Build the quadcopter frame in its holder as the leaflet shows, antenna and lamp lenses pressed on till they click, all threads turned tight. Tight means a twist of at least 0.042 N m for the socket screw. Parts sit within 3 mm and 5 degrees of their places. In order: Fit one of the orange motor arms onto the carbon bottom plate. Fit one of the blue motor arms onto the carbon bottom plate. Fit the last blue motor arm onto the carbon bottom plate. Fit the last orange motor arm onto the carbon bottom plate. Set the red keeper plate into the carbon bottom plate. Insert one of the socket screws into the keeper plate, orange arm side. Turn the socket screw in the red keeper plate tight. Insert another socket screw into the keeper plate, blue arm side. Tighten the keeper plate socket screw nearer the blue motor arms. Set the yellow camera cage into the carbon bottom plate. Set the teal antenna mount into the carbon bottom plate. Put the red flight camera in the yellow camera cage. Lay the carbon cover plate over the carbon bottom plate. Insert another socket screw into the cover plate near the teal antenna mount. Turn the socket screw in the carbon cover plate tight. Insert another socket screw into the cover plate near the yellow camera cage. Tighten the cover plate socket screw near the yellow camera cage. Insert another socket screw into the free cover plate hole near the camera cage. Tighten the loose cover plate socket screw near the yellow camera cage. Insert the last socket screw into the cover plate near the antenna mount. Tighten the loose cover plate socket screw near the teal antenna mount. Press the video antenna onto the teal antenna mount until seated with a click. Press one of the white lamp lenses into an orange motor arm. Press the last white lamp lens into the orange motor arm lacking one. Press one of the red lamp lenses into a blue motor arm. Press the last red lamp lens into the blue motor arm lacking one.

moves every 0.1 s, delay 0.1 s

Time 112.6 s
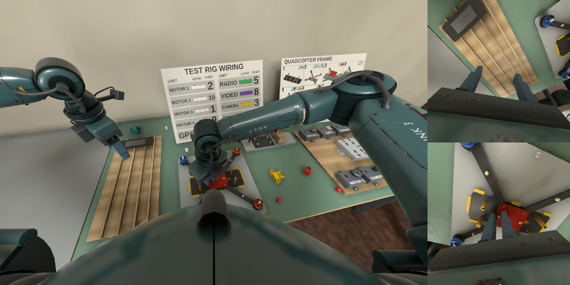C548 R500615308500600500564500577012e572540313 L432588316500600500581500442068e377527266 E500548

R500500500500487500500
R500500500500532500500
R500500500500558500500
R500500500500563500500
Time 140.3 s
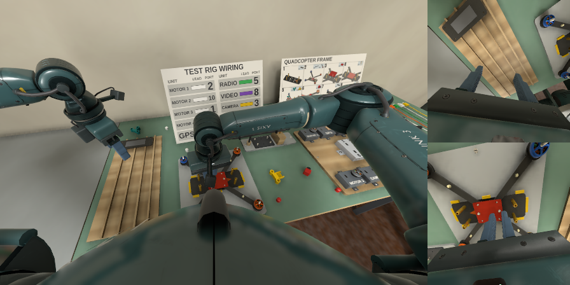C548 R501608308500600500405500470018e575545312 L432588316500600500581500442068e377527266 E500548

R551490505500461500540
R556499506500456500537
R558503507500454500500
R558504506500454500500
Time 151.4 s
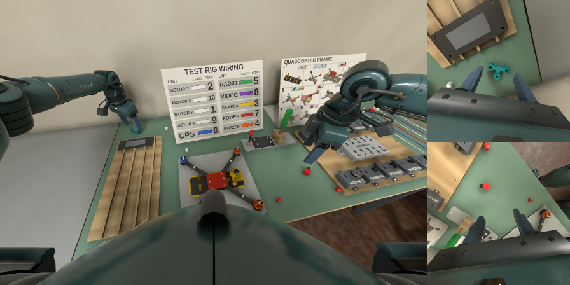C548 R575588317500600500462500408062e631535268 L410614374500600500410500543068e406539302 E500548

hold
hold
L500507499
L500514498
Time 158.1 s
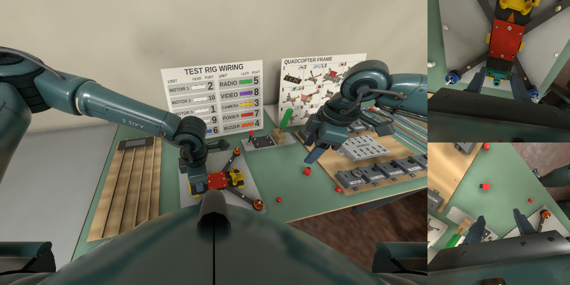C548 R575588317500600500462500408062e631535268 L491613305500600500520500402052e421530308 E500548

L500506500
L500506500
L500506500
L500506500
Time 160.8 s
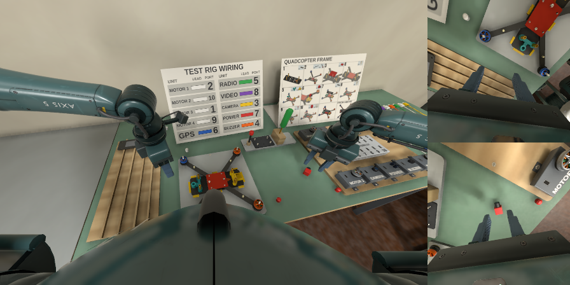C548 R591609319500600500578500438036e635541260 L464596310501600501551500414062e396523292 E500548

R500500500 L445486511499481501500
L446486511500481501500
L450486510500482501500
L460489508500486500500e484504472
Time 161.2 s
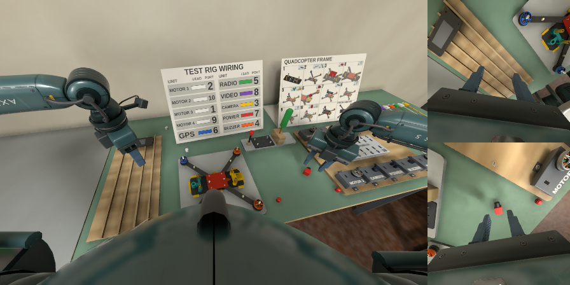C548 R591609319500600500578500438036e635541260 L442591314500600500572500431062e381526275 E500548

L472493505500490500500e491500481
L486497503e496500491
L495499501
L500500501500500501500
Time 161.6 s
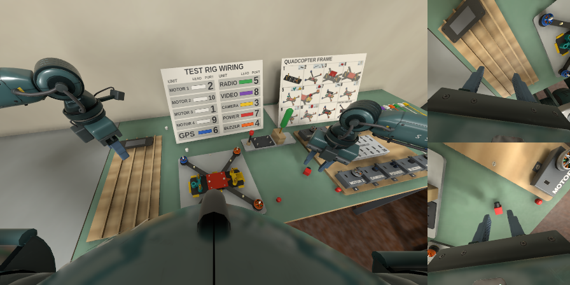C548 R591609319500600500578500438036e635541260 L432588316501600500580499440062e376527266 E500548

L500500500
hold
R500501500 L500500500
R499506500
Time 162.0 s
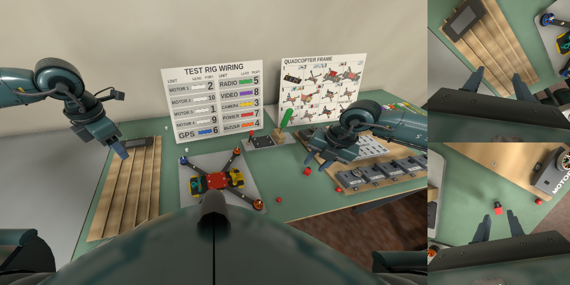C548 R591609319501600500578500438036e635541260 L432588316500600500580500440062e376527266 E500548

R499512500
R500515500
R500515500
R500514500
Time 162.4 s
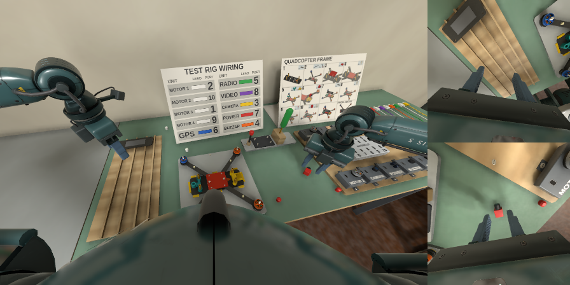C548 R591614319501600500578500438036e635542261 L432588316500600500580500440062e377527266 E500548

R500512500
R500507500
hold
hold
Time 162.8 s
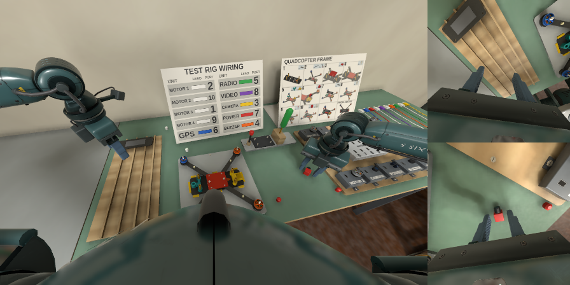C548 R590618319501600500578500438036e634543262 L432588316500600500580500440062e377527266 E500548

R500500500500500501464
hold
R500500500500500500500
hold
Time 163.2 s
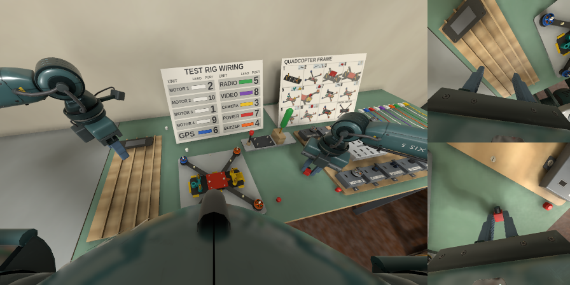C548 R590618319500600500578500438019e634543262 L432588316500600500580500440062e377527266 E500548

hold
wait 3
R500496500
R500490500
R499480500
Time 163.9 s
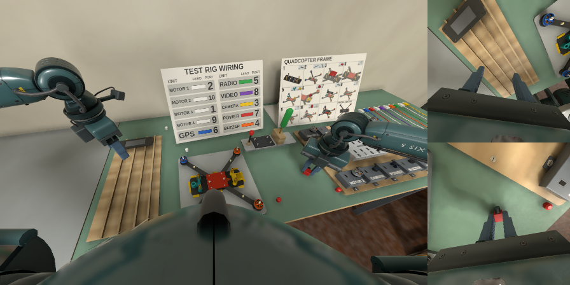C548 R590618319500600500578500438018e634543262 L432588316500600500580500440062e377527266 E500548

R495472500500502500500
R477471498500508500500
R458477496500513500500e492494524
R445487495500517500500e485495534
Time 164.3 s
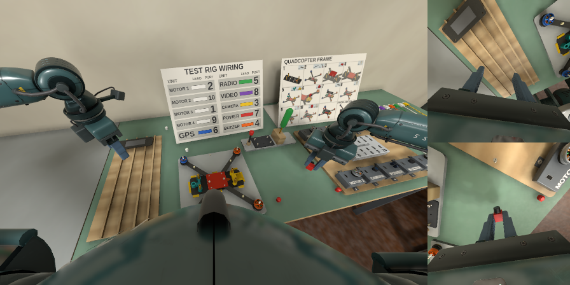C548 R587608319500600500575500434018e634541262 L432588316500600500580500440062e376527266 E500548

R439495495500519500500e480497542
R438500494500519501500e474499545
R437500494500520501500e469500547
R437500494500520501500e463501546
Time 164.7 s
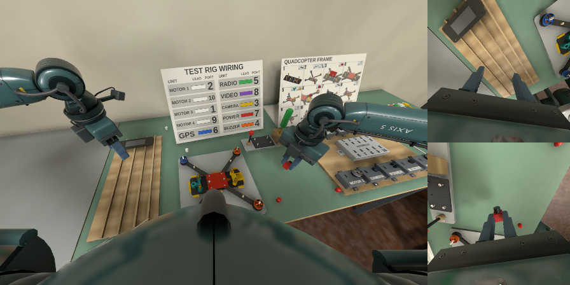C548 R563604317501600500557500418018e626540278 L432588316500600500580500440062e376527266 E500548

R438500495500520501500e459502544
R440502495500519501500e455502541
R444505495500518501500
R463512496500512500500
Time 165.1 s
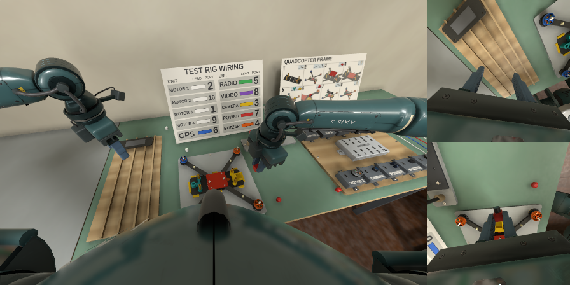C548 R537604315500600500532500405018e609540297 L432588316500600500580500440062e377527266 E500548

R483518498500506500500
R496514500
R499506500
hold
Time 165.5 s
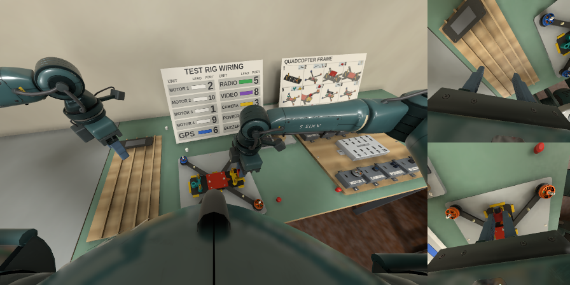C548 R526610314500600500520500402018e600544303 L432588316500600500580500440062e376527266 E500548

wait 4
R500501500
R500503499
R499505499
R499505500
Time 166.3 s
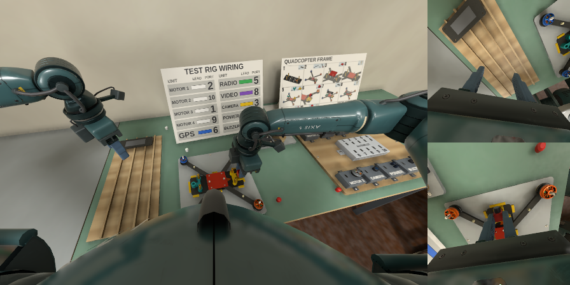C548 R526611313500600500520500402018e600544303 L432588316500600500580500440062e377527266 E500548

R499504500
R499502500
R499502500
R500503500
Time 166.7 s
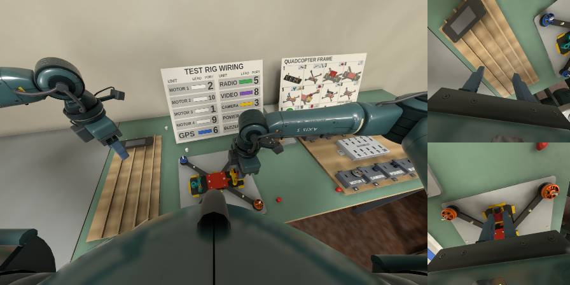C548 R526612313500600500521500402018e599545303 L432588316500600500580500440062e377527266 E500548

R501505500
R501506500
R500506500
R500504500
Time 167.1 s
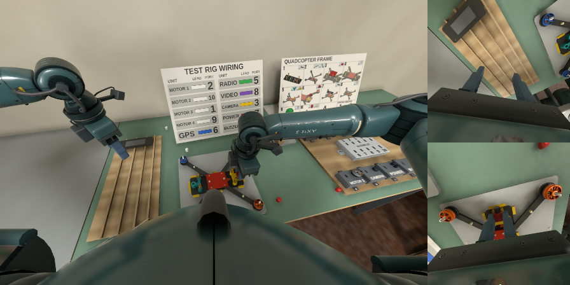C548 R526614313500600500520500402018e599546303 L432588316500600500580500440062e377527266 E500548

hold
R500500500
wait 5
R500500500500500500510 L496506510500506500508
R500499500 L492512522500513500500
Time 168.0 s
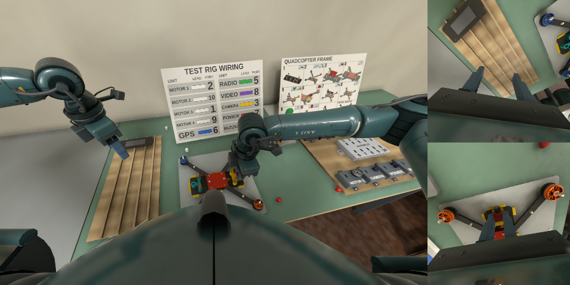C548 R526615313500600500520500402018e599546303 L432588316500600500580500440062e377527266 E500548

R500494500 L487519534500520500500
R501488500 L485524542500525500500
R504481501500502500500 L483527547500528501500
R511477501500504500500 L482527548500529501500
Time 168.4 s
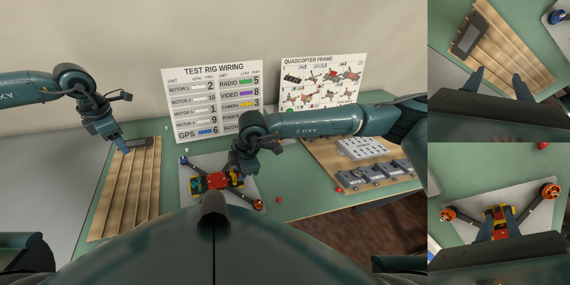C548 R526611313501600500520500402028e600544303 L427596331500600500558499419062e381529275 E500548

R526477502500509500500 L483527546501528500500e518507528
R542478503500513500500 L485528542501525500500
R551479504500516500500 L490526527501516500500
R552480504500517500500 L496522512501508500500
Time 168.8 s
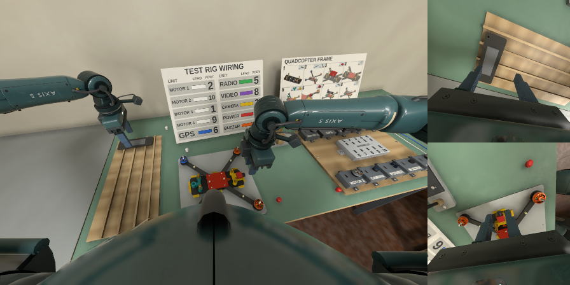C548 R536603314500600500509500400028e609540297 L421606348500600499528499404070e387532284 E500548

R552479504500518500500 L498513503
R552480504499517500500 L500505501
R551480505499517500500
R547482504500516499500
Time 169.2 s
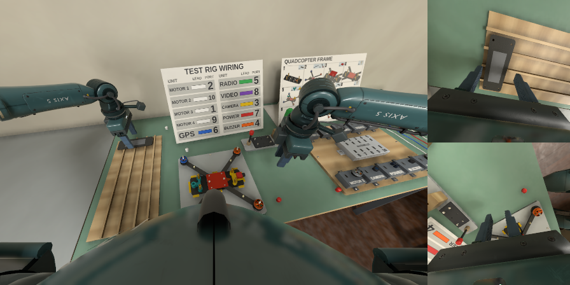C548 R558594316499600500484500401028e625538281 L419612351500600500520500402070e388535286 E500548

R537485503500512499500
R525490502500508499500e508494483
R513495501e504495491
hold
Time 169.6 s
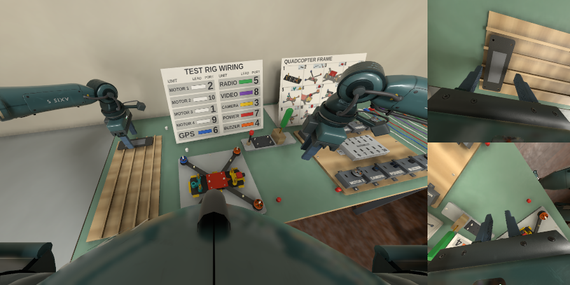C548 R574588317500600500467500406028e631536269 L419612351500600500521500402070e388535286 E500548

R500500500500500500500
hold
L500501501
R500501500 L500508503
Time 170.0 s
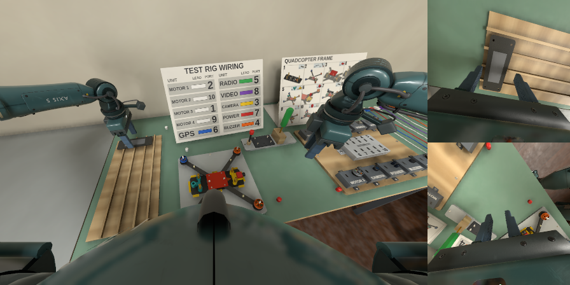C548 R575587317500600500466500406028e632535268 L419612351500600500521500402070e388534286 E500548

L500515505
L499516504
L499511502
L500505500
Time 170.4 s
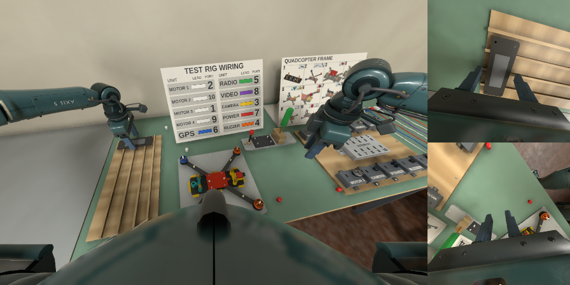C548 R575587317500600500466500406028e632535268 L419616352500600500521500402070e389536287 E500548

hold
hold
L500500500500500500460
L500500500500500500460
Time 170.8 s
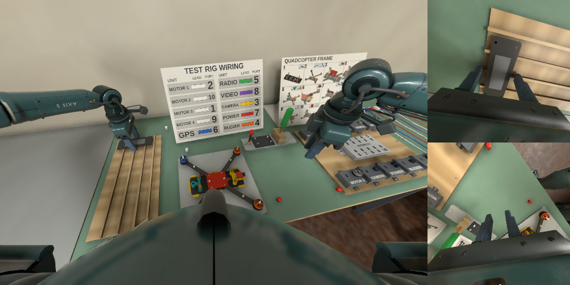C548 R575587317500600500466500406028e632535268 L419618352500600500521500402070e389537288 E500548

L500500500500500500460
L500500500500500500460
L500500500500500500460
L500500500500500500490
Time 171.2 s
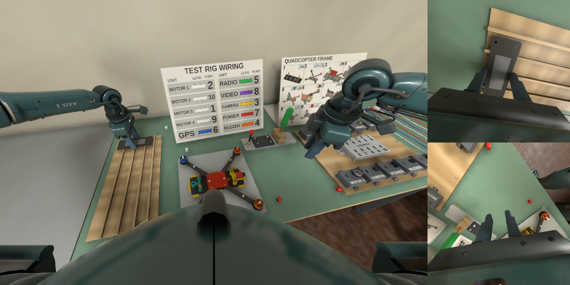C548 R575587317500600500466500406028e632535268 L419618352500600500521500402051e389537288 E500548

L500500500500500500490
L500500500500500500490
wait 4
L500496500
L500491500
L502480500
L507472498e500485499
L525474492
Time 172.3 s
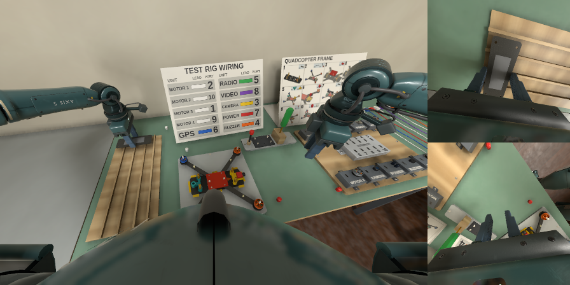C548 R575587317500600500466500406028e632535268 L420614352500600500521500402051e389536287 E500548

L544482485
L556490481
L559494480
L559498479
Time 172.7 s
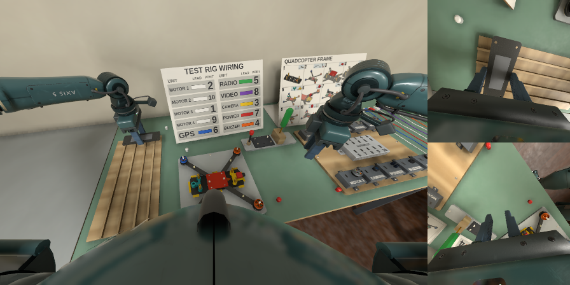C548 R575587317500600500466500406028e632535268 L435606347500600501521501402051e391531289 E500548

L560498480e523493519
L560498480e528492521
L559497480e531493521
L559498480e534496521
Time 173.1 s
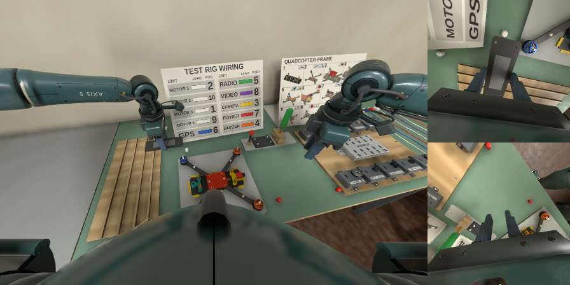C548 R575588317500600500466500406028e632535268 L460605339500600500521500402051e401528297 E500548

L560498480e539496521
L559498480
L560497479
L557497480
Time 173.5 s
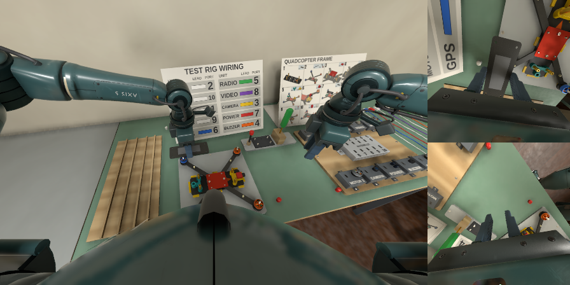C548 R575588317500600500466500406028e632535268 L484604330500600500521500402051e417527306 E500548

L554498481
L540504486
L524509492
L510508497
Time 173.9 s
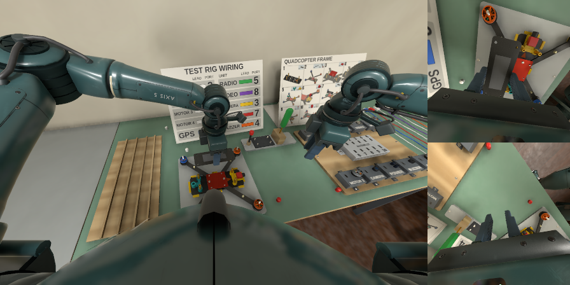C548 R575588317500600500466500406028e631535268 L505604323499600500521500402051e434527311 E500548

hold
hold
hold
L500500500500501500500
hold
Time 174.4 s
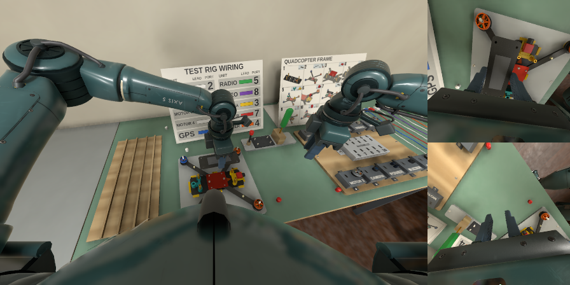C548 R575588317500600500466500406028e632535268 L508606322500600500521500402051e437528311 E500548

hold
hold
L498501490
L497502479
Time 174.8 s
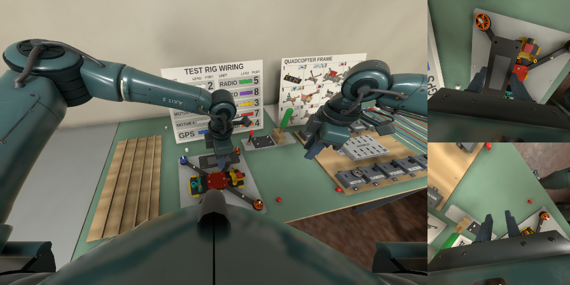C548 R575588317500600500466500406028e632535268 L508606322500600500520500402051e437528311 E500548

L496503472e497495499
L496503472500501500500e498495499
L496504477e499497499
L497506484
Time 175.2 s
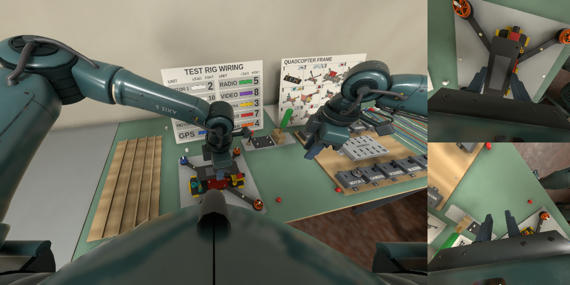C548 R575588317500600500466500406028e632535268 L507608311500600501519500402051e436527311 E500548

L499504492
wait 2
L500500500
hold
L500501500
L500502500
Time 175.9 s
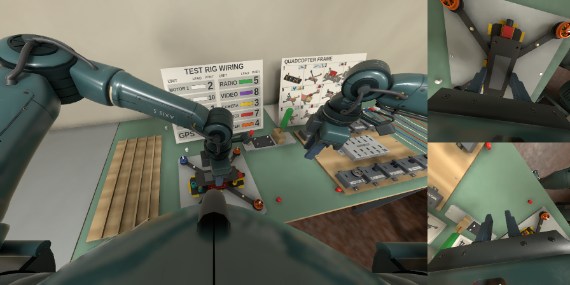C548 R575588317500600500466500406028e632535268 L506609308500600500519500402051e436527311 E500548

L500503501
L500504501
L500504500
L500500500
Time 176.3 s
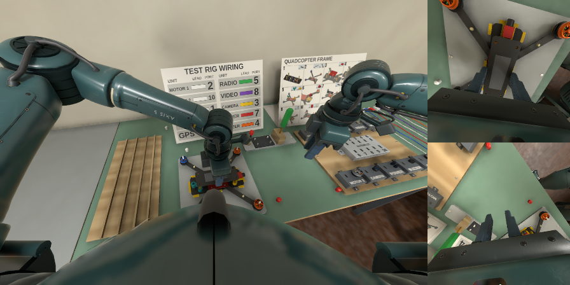C548 R575588317500600500466500406028e632535268 L506610308500600500519500402051e436528311 E500548

hold
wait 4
R493506511500496500488 L500500500500500500511
R485513523500491500500 L500499500
R475520535500487500500 L500495500
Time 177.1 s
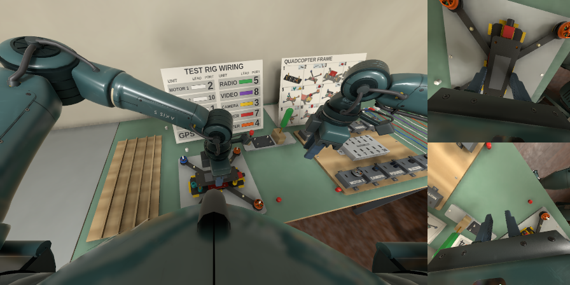C548 R573589320500600500469500405021e629536273 L506610308500600500519500402059e436528311 E500548

R470524542500484500500 L499490500
R468526546500482500500 L491485501500497500500
R467527547500482500500 L479483503500493500500
R468527546501483500500 L461483505500489500500
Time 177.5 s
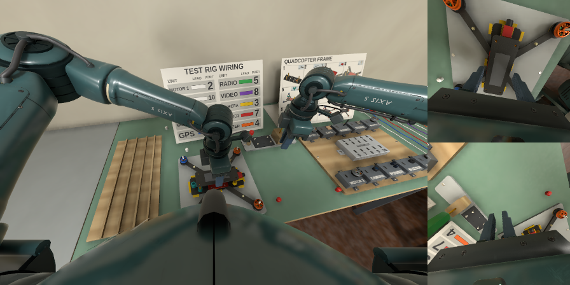C548 R562598335500600499488499401016e619538287 L505606308500600500520500402062e434525310 E500548

R471527542501484500500e461510533 L447485506500485500500
R481527528501489500500 L439486507500482500500
R491524513501495500500 L438487507500482500500
R498516504 L438486507500482500500e444495463
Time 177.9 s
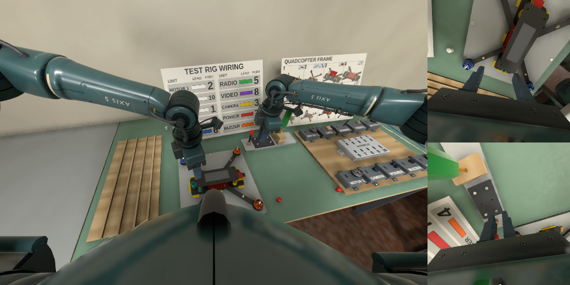C548 R551609351500600499510499400016e605543300 L485599310500600501540500408062e414522303 E500548

R500505501 L439486507500482500500
L437486508499481501500
L438486507499482501500
R500500500 L439486508500482501500
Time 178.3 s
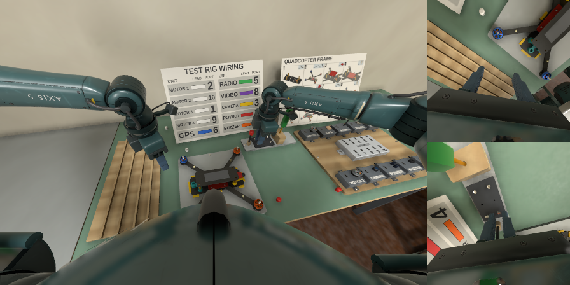C548 R551613352500600500511500401016e604545301 L459594313501600500562500422062e391521286 E500548

L442487507500483501500
L453490506500486501500e480506467
L467493504500491500500
L484496502500496501500
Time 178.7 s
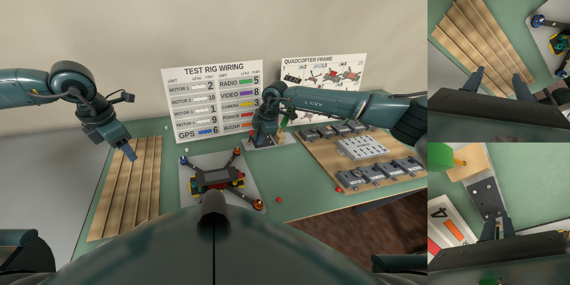C548 R551613352500600500511500401016e604544301 L437588316500600500579500439062e378525269 E500548

L494499501
hold
hold
R500504500
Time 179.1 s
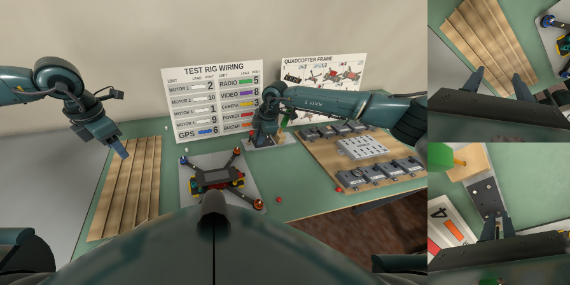C548 R550613352500600500511500401016e604544301 L432587316500600500581500442062e377526266 E500548

R501507500
R501510500
R501508500
R500505500
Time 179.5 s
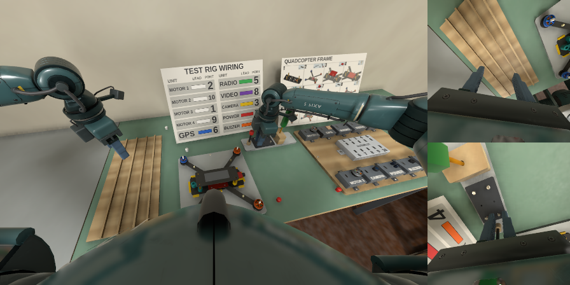C548 R551615352500600500511500401016e603545301 L432587316500600500581501442062e377526266 E500548

R500502500
hold
R500500500500500500484
hold
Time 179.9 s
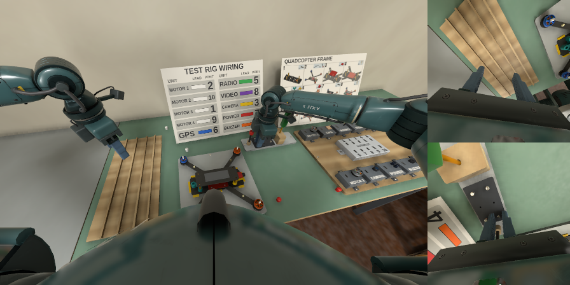C548 R551616352500600500511500401016e603546301 L432587316500600500581501442062e377526266 E500548

hold
hold
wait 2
R500497500
R500491500
